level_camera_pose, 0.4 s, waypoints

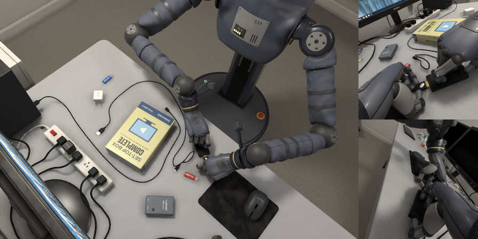R 149 1022 470, 8 98 -18, 40 -20 -89, 34, tips 16 13 109, 15 79 110, 7 43 74, -10 40 66, -22 39 59. L 175 1029 382, -14 94 31, 92 1 39, 5, tips 17 -32 107, 18 -60 109, 6 -45 62, -10 -43 56, -22 -42 51. Base. Camera 1028, 6 88 48, 100 -7 0
R537755367508598482540480411034t500500500i500500500m500500500r500500500l500500500 L544757345486594531592501539005t500500500i500500500m500500500r500500500l500500500 B500500500

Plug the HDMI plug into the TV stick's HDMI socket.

R537758367507599484541483410034t500501500i499503503 L543758347488594533593499536000t503482489i504519488
